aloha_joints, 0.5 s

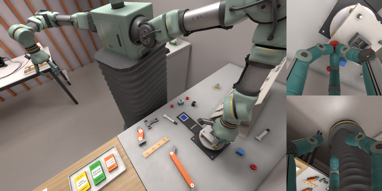R joints 105 67 -100 121 -118 110 18, 397 -336 314, 0 0 -100, -100 0 0, 44, tips 0 -30 146, 26 15 146, -26 15 146. L joints 6 114 -79 112 -85 19 -140, 116 601 125, 0 1 -100, -64 -77 -1, 5, tips 0 11 147, 8 -5 147, -9 -4 147. Torso joints 440. Base. Camera 469 580 725, -44 -53 -72, -66 74 -14
[0.107, 1.989, -1.378, 1.951, -1.487, 0.328, -2.442, 0.03, 0.000, 0.011, 0.147, 0.008, -0.005, 0.147, -0.009, -0.004, 0.147, 1.838, 1.168, -1.743, 2.112, -2.068, 1.922, 0.318, 0.31, 0.000, -0.030, 0.146, 0.026, 0.015, 0.146, -0.026, 0.015, 0.146, 0.440, 0.000, 0.000, 0.000]

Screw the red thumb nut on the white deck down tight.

[0.133, 1.969, -1.393, 1.936, -1.481, 0.347, -2.927, 0.07, 0.000, 0.011, 0.147, 0.013, -0.005, 0.149, -0.010, -0.009, 0.149, 1.839, 1.166, -1.743, 2.113, -2.068, 1.924, 0.319, 0.31, 0.000, -0.031, 0.146, 0.026, 0.015, 0.146, -0.026, 0.015, 0.146, 0.439, 0.000, 0.000, 0.000]
